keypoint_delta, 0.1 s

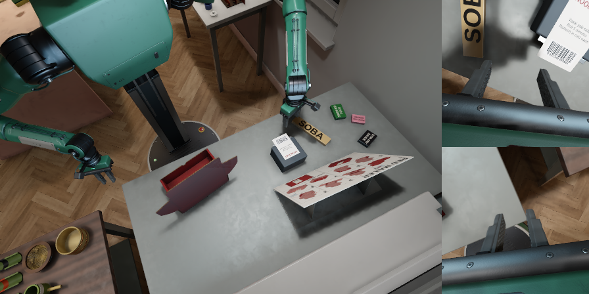R -573 900 310, 7 94 -34, -98 1 -18, 31. L 225 912 574, 6 100 -8, -75 -1 -67, 66. Base. Camera 1049, -9 89 44, 99 10 0

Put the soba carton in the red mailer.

R500501500500500500500499500 L558502518494500508492500510 B500500500
